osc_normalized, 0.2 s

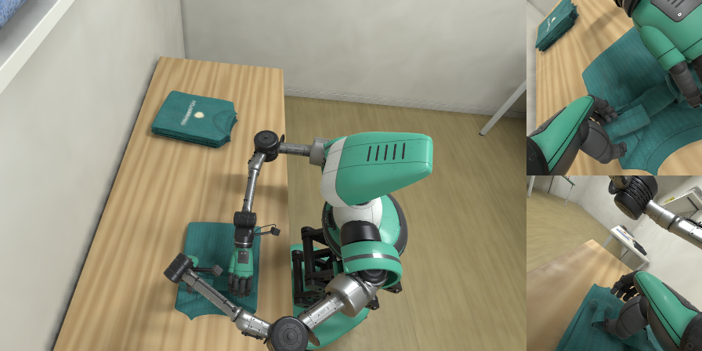R 417 196 55, -1 30 -95, 1 95 30, 47, tips 15 16 124, 21 78 125, 4 78 125, -13 78 121, -28 81 110. L 591 196 58, 0 30 -95, 0 95 30, 46, tips 15 -16 124, 21 -78 125, 4 -78 125, -13 -78 122, -28 -80 110. Base. Camera 473 574 1134, -8 -61 -79, -99 -1 11

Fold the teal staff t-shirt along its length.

[0.000, 0.027, 0.060, 0.020, 0.001, 0.000, -0.45, 0.000, -0.036, 0.000, 0.000, 0.031, 0.000, 0.000, 0.033, 0.000, 0.000, 0.038, 0.000, 0.000, 0.033, -0.006, -0.007, 0.033, 0.054, 0.020, 0.001, 0.000, -0.46, 0.000, 0.037, 0.000, 0.000, -0.039, 0.000, 0.000, -0.038, 0.000, 0.000, -0.040, 0.001, -0.006, -0.046, -0.006, 0.000, 0.000, 0.000]
